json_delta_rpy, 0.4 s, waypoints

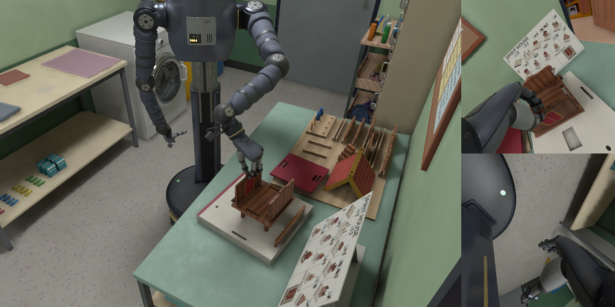R -157 -172 557, -63 68 -39, -27 -65 -71, 96, tips 15 -12 123, 21 106 124, 4 106 125, -13 107 122, -28 104 102. L 699 168 1011, 5 6 -100, -63 -78 -8, 3, tips 14 -38 124, 23 -56 125, 7 -56 125, -10 -43 56, -22 -42 51. Base. Camera 1608 60 1821, -78 4 -62, 4 100 1

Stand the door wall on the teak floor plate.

{"right": {"position": {"x": 0.5, "y": 0.3, "z": 0.3}, "rotation": {"roll": 0.0, "pitch": 0.1, "yaw": 0.0}}, "left": {"position": {"x": -0.1, "y": 0.0, "z": 2.5}, "rotation": {"roll": 0.0, "pitch": 0.1, "yaw": 0.0}, "grip": 0.08, "thumb": {"thumb_x": 0.2, "thumb_y": 3.3, "thumb_z": 0.2}, "index": {"index_x": 0.4, "index_y": -3.2, "index_z": 0.2}, "middle": {"middle_x": -0.1, "middle_y": -3.2, "middle_z": 0.3}, "ring": {"ring_x": -0.1, "ring_y": -0.2, "ring_z": -0.3}, "little": {"little_x": 0.4, "little_y": 0.0, "little_z": 0.0}}}
